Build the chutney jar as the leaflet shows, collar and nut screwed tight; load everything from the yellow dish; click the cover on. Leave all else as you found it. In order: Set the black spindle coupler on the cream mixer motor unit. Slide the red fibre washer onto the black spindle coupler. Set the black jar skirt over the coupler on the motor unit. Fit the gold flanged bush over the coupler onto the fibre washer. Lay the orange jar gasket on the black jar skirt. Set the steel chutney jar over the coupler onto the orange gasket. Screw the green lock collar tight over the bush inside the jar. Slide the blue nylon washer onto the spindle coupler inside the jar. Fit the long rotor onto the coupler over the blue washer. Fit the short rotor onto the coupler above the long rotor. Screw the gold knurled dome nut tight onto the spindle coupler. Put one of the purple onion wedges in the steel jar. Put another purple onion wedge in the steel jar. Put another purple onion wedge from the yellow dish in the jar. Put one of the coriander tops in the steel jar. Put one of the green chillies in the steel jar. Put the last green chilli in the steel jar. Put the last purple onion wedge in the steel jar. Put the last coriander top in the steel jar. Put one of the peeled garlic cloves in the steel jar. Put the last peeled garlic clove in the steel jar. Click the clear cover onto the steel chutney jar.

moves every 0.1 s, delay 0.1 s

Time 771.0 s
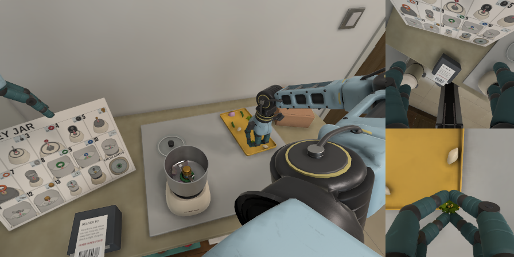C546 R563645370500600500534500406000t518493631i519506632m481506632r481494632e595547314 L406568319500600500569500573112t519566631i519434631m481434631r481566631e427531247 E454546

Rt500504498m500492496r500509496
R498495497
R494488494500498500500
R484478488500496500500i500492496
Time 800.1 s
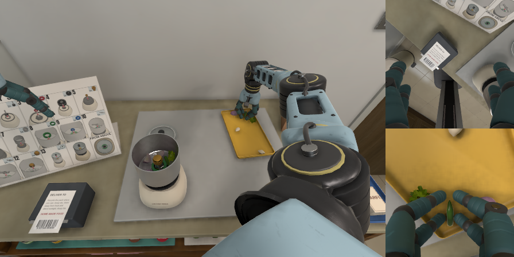C546 R561643410499600498408500540005t518489631i519510631m481513631r481487631e565565337 L406568319500600500569500573112t519566631i519434631m481434631r481566631e428530247 E454546

Rt500504500i500495500r500504500
Rt500504500i500495500m500496500r500504500
Rt500504500m500501500r500499500
Rt500501499i500497498m500497499r500503499
Rt500502498i500496497m500496498r500505498
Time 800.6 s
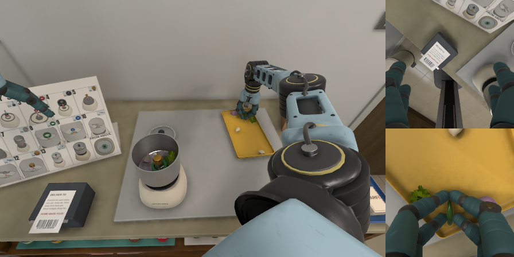C546 R562643410499600498408500540000t518493631i519506631m481511631r481489631e564565337 L406568319500600500569500573112t519566631i519434631m481434631r481566631e428530247 E454546

R500499498
Rt500503499i500495498m500495498r500506498
R500498498m500495499
R500495498
R500492497
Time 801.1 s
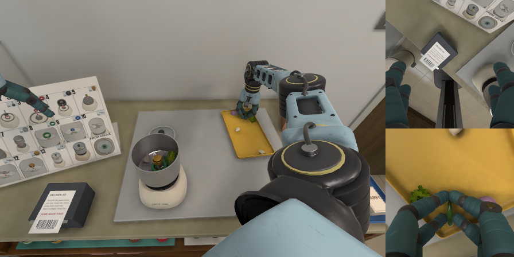C546 R562643409499600498408500540000t518493630i519506631m481511631r481490631e564564337 L406568319500600500569500573112t519566631i519434631m481434631r481566631e428530247 E454546

R500487497e503491500
R499482498
R495479500
R490478502
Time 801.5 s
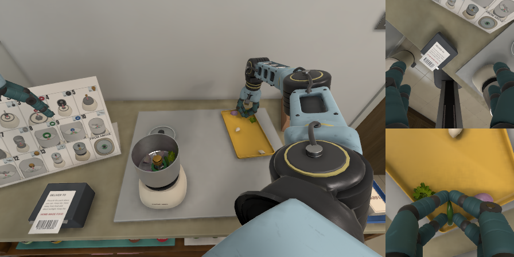C546 R561639410499600498408500540000t518493630i519506631m481511631r481490630e566562337 L406568319500600500569500573112t519566631i519434631m481434631r481566631e427530247 E454546

R487480503
R487484503
R490489501
hold
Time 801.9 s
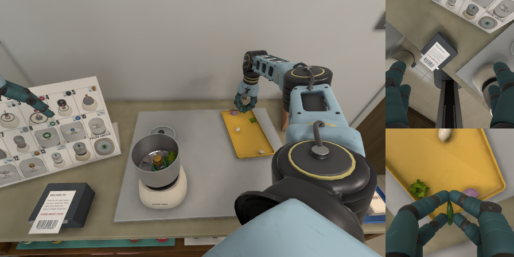C546 R557633411499600498408500540000t518493630i519506631m481511631r481490630e565560337 L406568319500600500569500573112t519566631i519434631m481434631r481566631e428530247 E454546

Rt500502499
Ri500496498
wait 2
R497492494501497500500
R492484489501493500500
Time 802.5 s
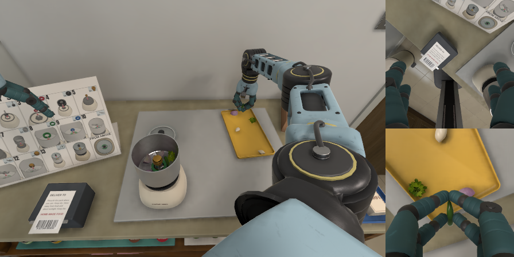C546 R557633411499600498408500540000t518493630i519506630m481511631r481490630e565560337 L406568319500600500569500573112t519566631i519434631m481434631r481566631e428530247 E454546

R484477480501485500500
R476474471501477499500
R470473463501471499500
R466472459501467498500
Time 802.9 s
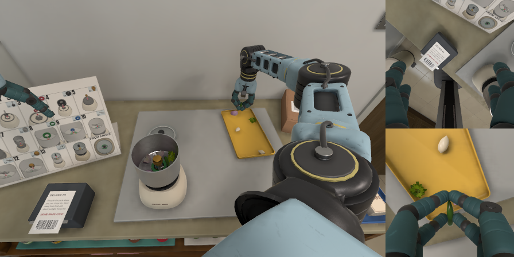C546 R552627406500600499403501524000t518493630i519506630m481511631r481490630e575555333 L406568319500600500569500573112t519566631i519434631m481434631r481566631e427530247 E454546

R464472457501466498500
R464473457501465498500
R464473457500465498500
R464473457500465498500t500501499
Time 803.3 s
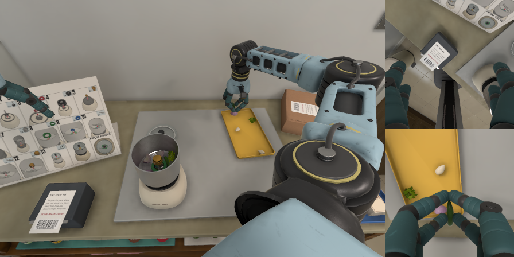C546 R541618393503600502401503488000t518493630i519506630m481511631r481490630e582552328 L406568319500600500569500573112t519566631i519434631m481434631r481566631e428530247 E454546

R464473456499465497500
R464473456499465497500
R464473456499465497500
R464473456499464497500
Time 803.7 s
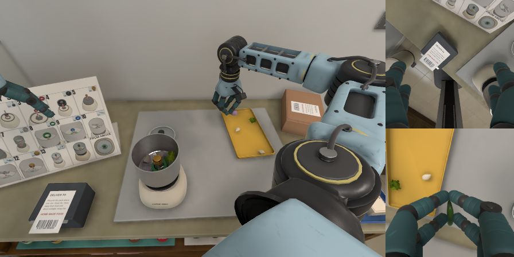C546 R530610380505600503412506452000t518492630i519506630m481511631r481490630e584551327 L406568319500600500569500573112t519566631i519434631m481434631r481566631e428530247 E454546

R464473456499464496500
R464473456499464496500
R464473456498465496500
R464473455498465496500
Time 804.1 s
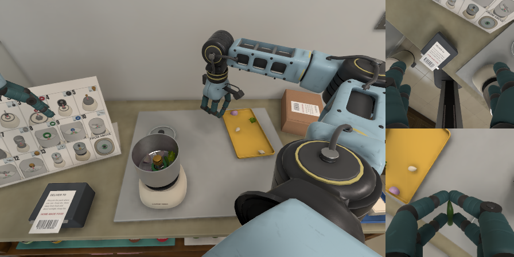C546 R519602367508600506437509423000t518492630i519506630m481511631r481490630e582551328 L406568319500600500569500573112t519566631i519434631m481434631r481566631e428530247 E454546

R464473455498465496500
R465473455498465496500t500502500
R465473455497465495500e470499519
R465473455497465495500e465497520 Le502502502
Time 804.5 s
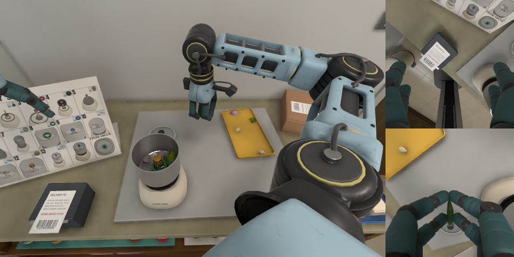C546 R508594354510599508470510405000t518492630i519506630m481511631r481490630e575551333 L406568319500600500569500573112t519566631i519434631m481434631r481566631e428530247 E454546

R465473455497465495500t500502499
R466475455497465495500
R465481454497465495500
R465490453497464494500e452490515
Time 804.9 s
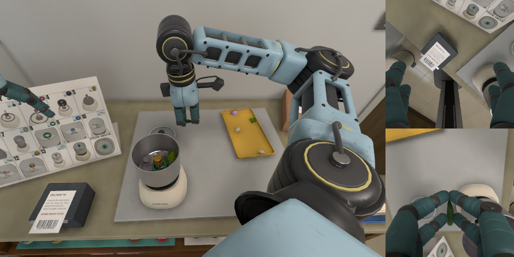C546 R497586340512599509508508401000t518493630i519506630m481511631r481490630e562550339 L406568319500600500569500573112t519566631i519434631m481434631r481566631e428530247 E454546

R465501453497464494500e453486512
R466511454497465494500e455483509
R471522460497470495500e459487505
R478530468497477496500
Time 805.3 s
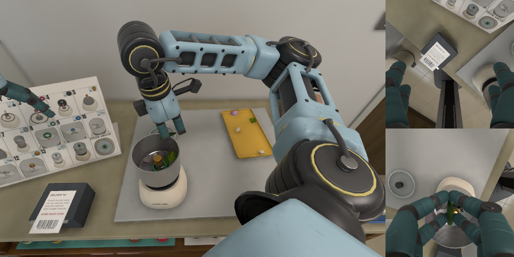C546 R486587326515598512545504411000t518492630i519506630m481511631r481490630e548546343 L407568319500600500569500572112t519566631i519434631m481434631r481566631e428530247 E454546

R486532480498485498500
R493528489
R498518495499497500500
R500509497
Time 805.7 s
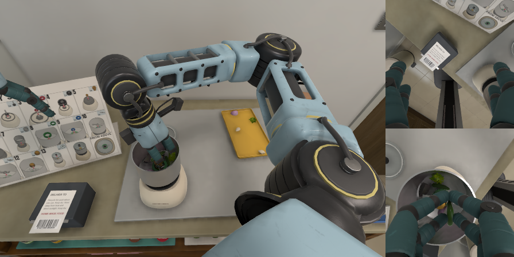C546 R482596320516598512559500419000t518492630i519506630m481511631r481490630e543547343 L407568319500600500569500573112t519566631i519434631m481434631r481566631e428530247 E454546

hold
hold
hold
hold
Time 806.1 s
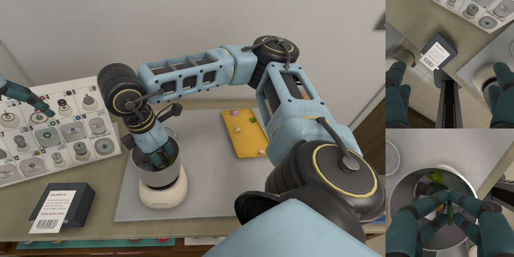C546 R482597320516598512559500419000t518492630i519506630m481511631r481490630e543547343 L407568319500600500569500573112t519566631i519434631m481434631r481566631e428530247 E454546

hold
hold
R500500499
Ri500497499
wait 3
Rt500499500i500500499m500498499r500502499
Rt500493500i500507500m500502499r500497500
Rt500490501i500512501m500506500r500494501
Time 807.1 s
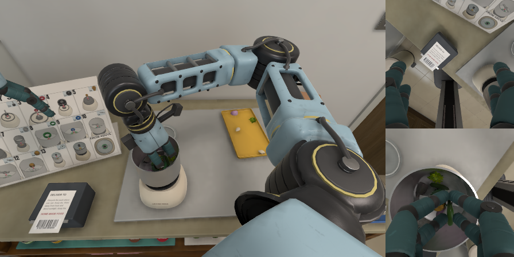C546 R482597320516598512559500419001t518490630i519507630m481512631r481489631e543547343 L407568319500600500569500573112t519566631i519434631m481434631r481566631e428530247 E454546

Rr500494501
hold
hold
Rt500500499i500500499r500499500
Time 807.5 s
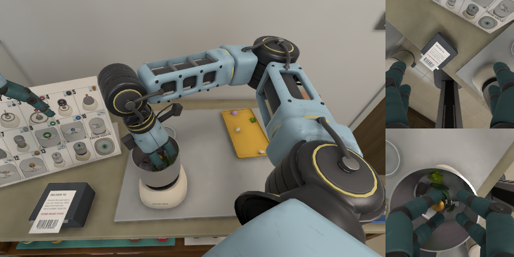C546 R482597320516598512559500419019t518482631i519517631m481517631r481483631e543547343 L407568319500600500569500573112t519566631i519434631m481434631r481566631e428530247 E454546

Rt500501500
hold
hold
R501491499t500494500i500506501m500506500r500494500
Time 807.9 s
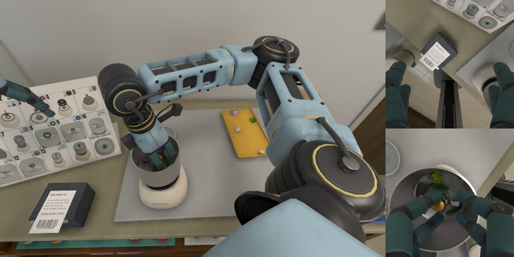C546 R482597320516598512559500419017t518483631i519517630m481517631r481483631e543547343 L407568319500600500569500573112t519566631i519434631m481434631r481566631e428530247 E454546

R504482503
R513476516500501499500
R524476530501502499500i500503500
R536484546501503498500
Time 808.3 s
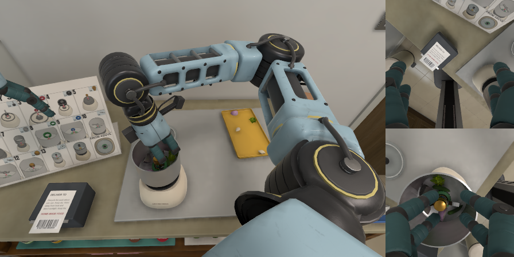C546 R485591324516598512559500419029t518477631i519522631m481523631r481478631e548546343 L407568319500600500569500573112t519566631i519434631m481434631r481566631e429530247 E454546

R544494556501504498500
R548507562502504497500
R549518563502504497500
R549526563502504496500
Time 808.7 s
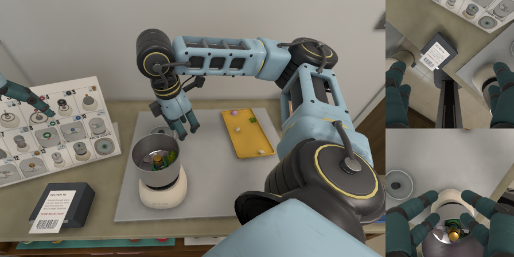C546 R498592343519598511555499417030t518477631i519523631m481523631r481477631e563548339 L407568319500600500569500573112t519566631i519434631m481434631r481566631e428530247 E454546

R549529563503504496500
R550530563503504496500
R550531563503504497500
R550531563503504497500
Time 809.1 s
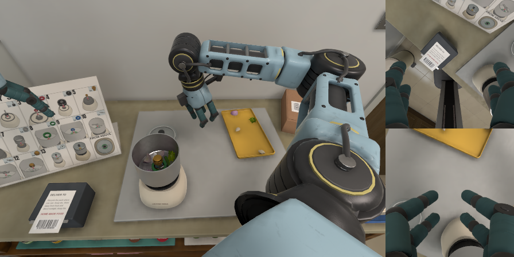C546 R513601363522597512551498414030t518477631i519523631m481523631r481477631e574551334 L406568319500600500569500573112t519566631i519434631m481434631r481566631e428530247 E454546

R550531563503504497500
R550531563503504497500
R550531563503503497500
R550530563503503497500
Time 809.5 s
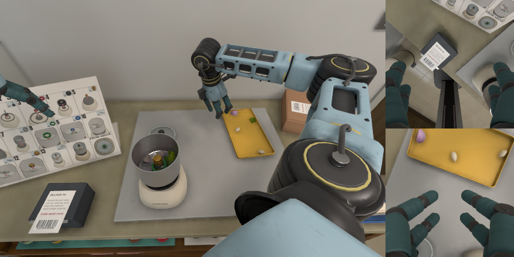C546 R528611383526596512547498412030t518477631i519523631m481523631r481477631e577553332 L406568319500600500569500573112t519566631i519434631m481434631r481566631e428530247 E454546

R550530563504503497500e488503508
R549530563504504497500e481503511 Le502501502
R547529560504503497500
R542527554504503497500
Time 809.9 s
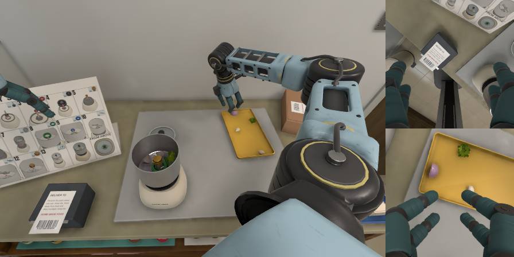C546 R543621403528595512543498410030t518477631i519523631m481523631r481477631e572554335 L406568319500600500569500572112t519566631i519434631m481434631r481566631e427530247 E454546

R536525545
R525523531503502498500
R515519518
R507513508
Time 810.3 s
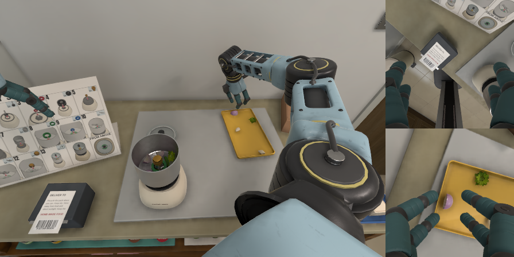C546 R552629414530594513541499409030t518477631i519523631m481523631r481477631e564557338 L406568319500600500569500573112t519566631i519434631m481434631r481566631e428530247 E454546

hold
hold
hold
hold
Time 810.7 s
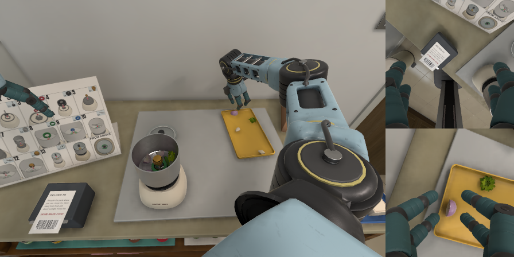C546 R553631416531594514541500409030t518477631i519523631m481523631r481477631e563558339 L406568319500600500569500573112t519566631i519434631m481434631r481566631e428530247 E454546

R501503497500506500500
R502507496500512500500
R503511495500519500500
R504514494500523500500
R504516494500520500500
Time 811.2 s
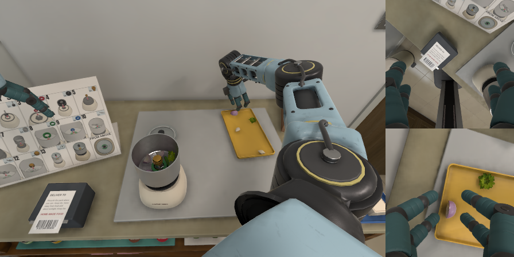C546 R554633415532594509529500404030t518477631i519523631m481523631r481477631e558559340 L406568319500600500569500573112t519566631i519434631m481434631r481566631e428530247 E454546

R503516494501514500500
R502512493
R501508491
R501505490500501500500
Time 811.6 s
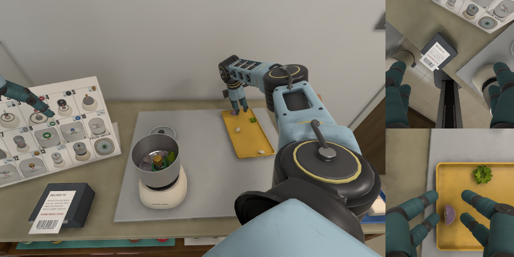C546 R555638414534594505514500401030t518477631i519523631m481523631r481477631e556562340 L406568319500600500569500573112t519566631i519434631m481434631r481566631e428530247 E454546

R501505491
R501506492
R501507494
hold
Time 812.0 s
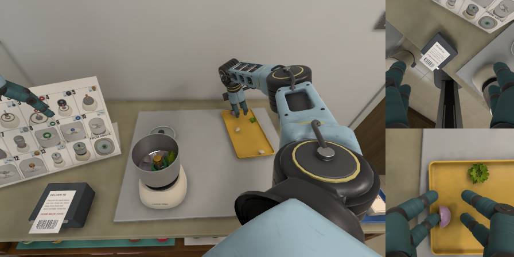C546 R555640412534594505513500401030t518477631i519523631m481523631r481477631e558562340 L406568319500600500569500573112t519566631i519434631m481434631r481566631e428530247 E454546

Rt500505500i500495500m500495500r500506500
hold
Rt500505500i500495500m500495500r500506500
Rt500505500i500495500m500495500r500506500
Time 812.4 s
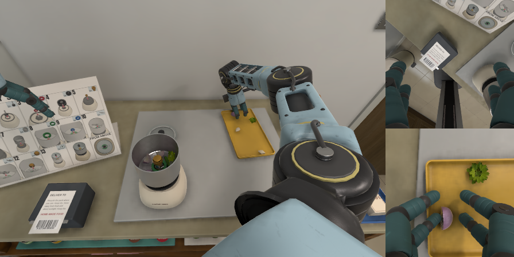C546 R555641411534594505513500401022t518481631i519519631m481519631r481481631e558562340 L406568319500600500569500573112t519566631i519434631m481434631r481566631e428530247 E454546

Rt500505500i500495500m500495500r500506500
Rt500505500i500495500m500495500r500506500
Rt500505500i500495500m500495500r500506500
Rt500505500i500495500m500499500r500501500
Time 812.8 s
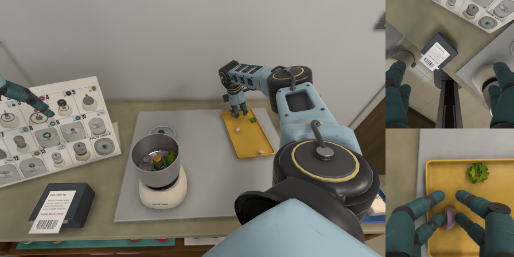C546 R555641411533594505513500401011t518487631i519514631m481515632r481486632e558562340 L406568319500600500569500573112t519566631i519434631m481434631r481566631e428530247 E454546

Rt500505500i500495500m500500499
Rt500505500i500495500m500500499
Rt500505500i500495500r500501499
Rt500501500i500499500m500498500r500503499
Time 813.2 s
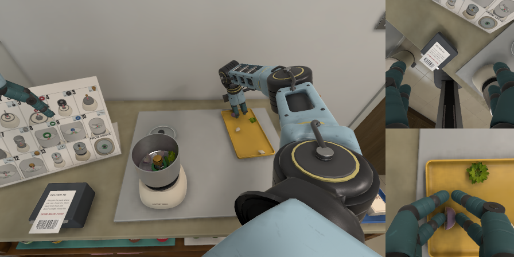C546 R555641411533594505513500401000t518493631i519509631m481516631r481486632e558562340 L406568319500600500569500573112t519566631i519434631m481434631r481566631e428530247 E454546

Rt500503498i500495497m500493498r500508497
R500496498i500494497m500492498r500509497
R500493498t500504498i500493497m500491497r500509497
R500487498t500503499i500495498m500494498r500507498
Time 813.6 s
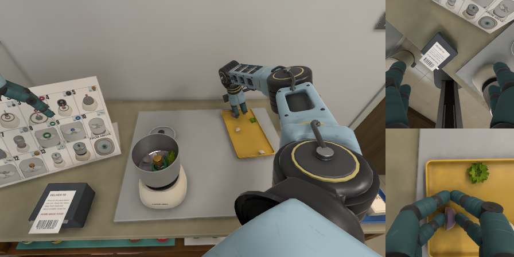C546 R555641411534594505513500401000t518494631i519507631m481514631r481488631e558562340 L406568319500600500569500573112t519566631i519434631m481434631r481566631e428530247 E454546

R500483497
R500479492
R501477488
R502478484
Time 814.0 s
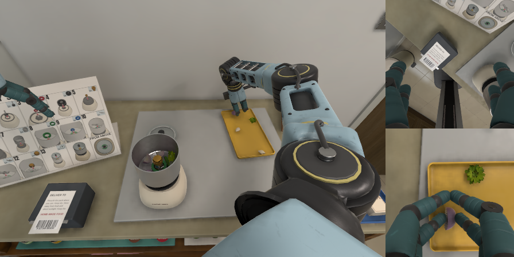C546 R555636410534594505514500401000t518494631i519507631m481514631r481488631e563559338 L406568319500600500569500573112t519566631i519434631m481434631r481566631e428530247 E454546

R502482484
R502488487t500502499i500496499
hold
Ri500496498
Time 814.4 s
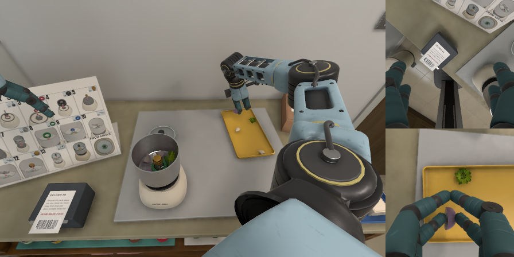C546 R556631407534594505514500401000t518494631i519507631m481514631r481488631e568557336 L406568319500600500569500573112t519566631i519434631m481434631r481566631e428530247 E454546

hold
hold
hold
R496492494500498500500
R491484488499495501500
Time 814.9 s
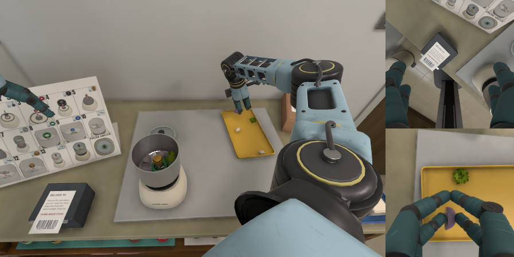C546 R556631406534594505513500401000t518494631i519507631m481514631r481488631e569557336 L406568319500600500569500573112t519566631i519434631m481434631r481566631e428530247 E454546

R480476476497489502500
R469472464496483503500
R460468454495477504500
R453466448495473505500
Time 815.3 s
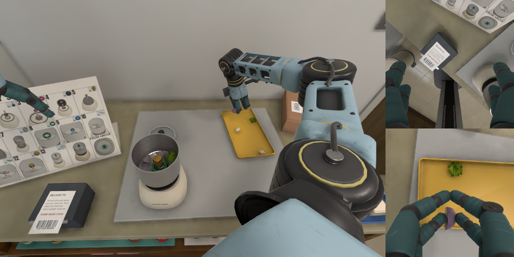C546 R549624399531595506526498403000t518494631i519507631m481514631r481488631e575554332 L406568319500600500569500573112t519566631i519434631m481434631r481566631e428530247 E454546

R451465444494471505500
R449465442494471504500i500497499
R449464442495470504500t500502499
R449465441495470504500
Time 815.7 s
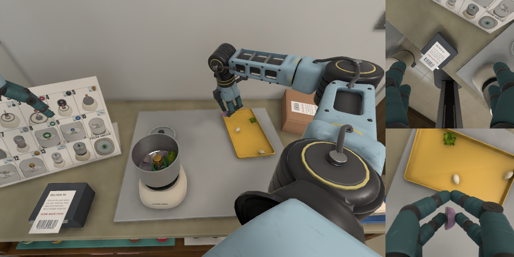C546 R533614383524597510554495416000t518494631i519507631m481514631r481488631e580552329 L406568319500600500569500573112t519566631i519434631m481434631r481566631e428530247 E454546

R449465441496470504500i500497498
R448465441496470504500
R448464441497470503500
R448464441497470503500
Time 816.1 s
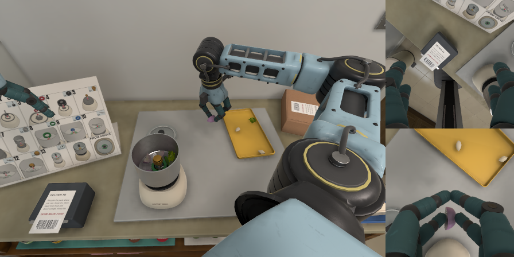C546 R517603365516598513578496438000t518494631i519508630m481514631r481488631e579551330 L406568319500600500569500573112t519566631i519434631m481434631r481566631e428530247 E454546

R448465441498469503500e474491517 Le501501501
R449466441498469503500
R449469441499469503500
R448475440500469502500
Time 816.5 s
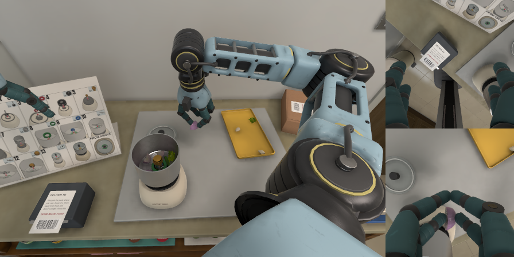C546 R501592347509598516594497466000t518494631i519508630m481514631r481488631e570549336 L406568319500600500569500573112t519566631i519434631m481434631r481566631e428530247 E454546

R447488440501469502500
R448502441501469502500
R455518449501474502500e452498513
R465528459501479501500
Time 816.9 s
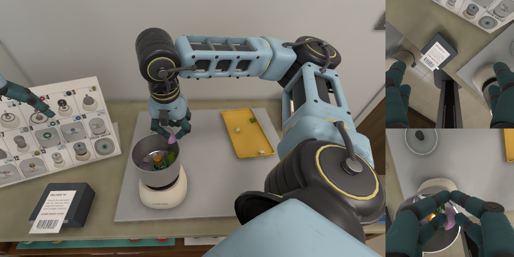C546 R485589330501598520600499498000t518494631i519508630m481514631r481488631e555546341 L406568319500600500569500573112t519566631i519434631m481434631r481566631e428530247 E454546

R479531473500487501500
R489528485
R496519492
hold
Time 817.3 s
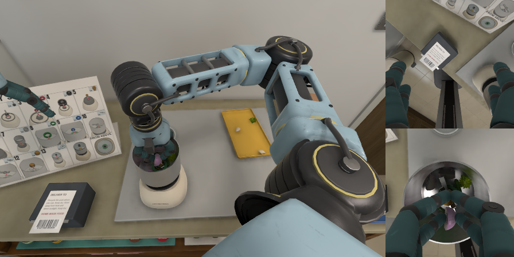C546 R478598322498598520599499513000t518494631i519508630m481514631r481488631e549548343 L407568319500600500569500573112t519566631i519434631m481434631r481566631e428530247 E454546

hold
hold
Ri500496499
hold
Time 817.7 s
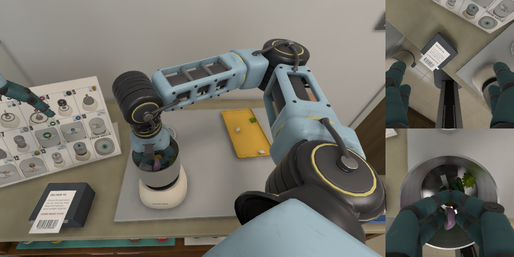C546 R478600322497598520599500513000t518494631i519507631m481514631r481488631e548549343 L407568319500600500569500573112t519566631i519434631m481434631r481566631e428530247 E454546

hold
Rt500498499i500500499m500496498r500504498
Rt500491500i500507500m500501499r500498499
Rt500487501i500512501m500504500r500494500
Rt500489501i500511501m500504500r500494500
Rr500495500
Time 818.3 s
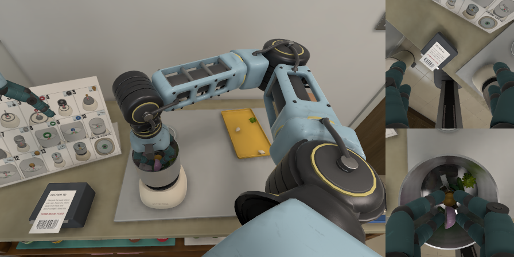C546 R478600322497598520599500513018t518483631i519517631m481517631r481483631e548549343 L407568319500600500569500573112t519566631i519434631m481434631r481566631e428530247 E454546

hold
Ri500501500r500499500
hold
hold
R502491501t500497500i500503500m500503500r500497500
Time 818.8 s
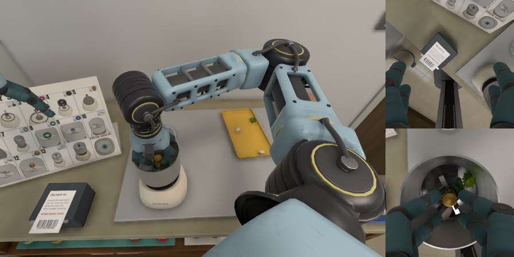C546 R478600322497598520599500513023t518480631i519519631m481519631r481481631e548549343 L407568319500600500569500573112t519566631i519434631m481434631r481566631e428530247 E454546

R506482504
R517472515499500500500t500498500
R529467526
R543474540497500499500
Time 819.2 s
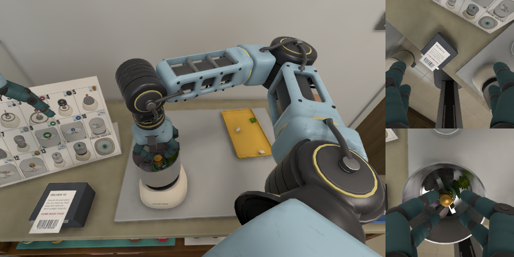C546 R482593326497598519599500513028t518478631i519522631m481522631r481478631e555547342 L407568319500600500569500573112t519566631i519434631m481434631r481566631e428530247 E454546

R553485549497500499500
R559501554496500499500
R561515556497499499500
R561524555497499499500
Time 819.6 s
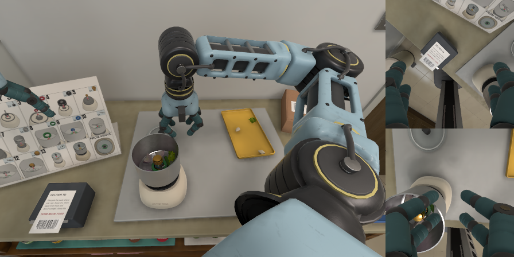C546 R498591342497599514599501514028t518478631i519522631m481522631r481478631e575549333 L406568319500600500569500573112t519566631i519434631m481434631r481566631e428530247 E454546

R562529555497500499500
R562532554497500498500
R563533554498500498500e528504474
R563534553498500498500e520505479 Le502502502
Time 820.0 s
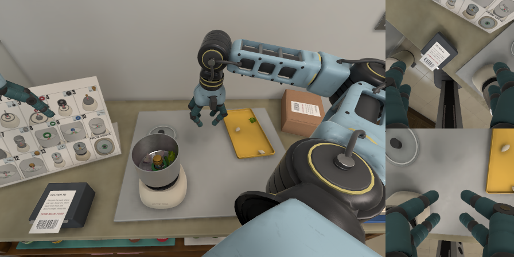C546 R517600359498599510599501514028t518478631i519522631m481522631r481478631e588551323 L406568319500600500569500573112t519566631i519434631m481434631r481566631e428530247 E454546

R564534552498500499500
R564533552497500499500
R564533551497500499500 L500500497
R565533551497500499500
